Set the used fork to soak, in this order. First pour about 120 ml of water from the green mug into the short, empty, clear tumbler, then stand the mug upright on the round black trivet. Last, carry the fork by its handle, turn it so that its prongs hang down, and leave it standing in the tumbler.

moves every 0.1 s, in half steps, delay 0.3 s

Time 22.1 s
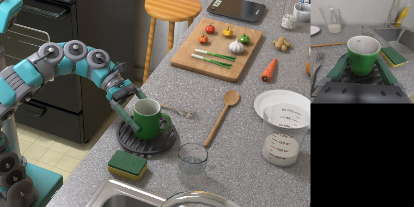C538 R500741538567538436430500428076e402719550

R495498501
R491496507
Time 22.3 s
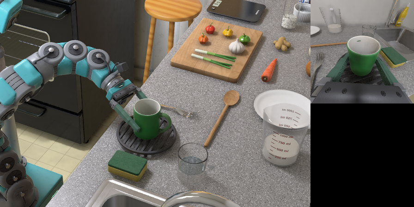C538 R500741538567538436430500428076e402719550

R483490513
R476482521
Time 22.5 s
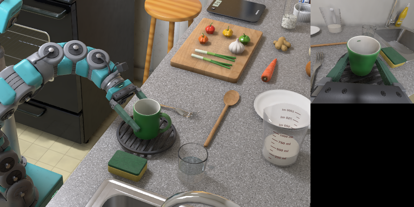C538 R500742538567537435430500428076e402719550

R466472531e470478531
R459468539e462474541
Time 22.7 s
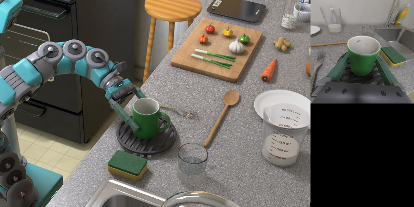C538 R498741540567538436430500428076e401719551

R458466540e458474547
R462468538e463478543
